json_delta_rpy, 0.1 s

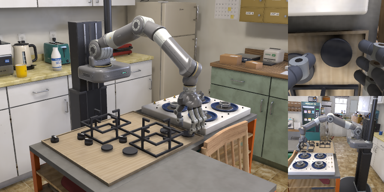R 772 -33 60, 0 0 -100, 100 -9 0, 71, tips 0 -48 176, 30 46 178, 0 46 178, -30 46 178. Base. Camera 1625 -1164 645, -68 67 -30, 70 71 0

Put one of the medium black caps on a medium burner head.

{"arm": {"position": {"x": -0.2, "y": 0.0, "z": -8.2}, "grip": 0.47}}
